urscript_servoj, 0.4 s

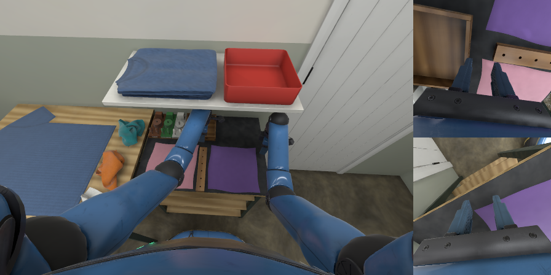R joints 6 24 81 0 -106 -78, 576 -271 52, -1 0 -100, -95 32 0, 40. L joints -18 37 66 -3 -103 106, 617 54 83, 0 5 -100, -100 2 0, 37. Torso joints 619. Head 3 54. Camera 103 4 794, 58 3 -81, 5 -100 0
servoj([0.1096, 0.4267, 1.4104, -0.0037, -1.8419, -1.3595]) # right
rq_move(146) # right
servoj([-0.3135, 0.6403, 1.1471, -0.0531, -1.8048, 1.8480]) # left
rq_move(154) # left
set_torso([0.619])
set_head([0.0511, 0.9500])

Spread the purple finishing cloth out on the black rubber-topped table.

servoj([0.0379, 0.4321, 1.3608, -0.0035, -1.7908, -1.5427]) # right
servoj([-0.3759, 0.6179, 1.1471, -0.0010, -1.7628, 1.9481]) # left
rq_move(146) # left
set_head([0.0534, 0.9492])
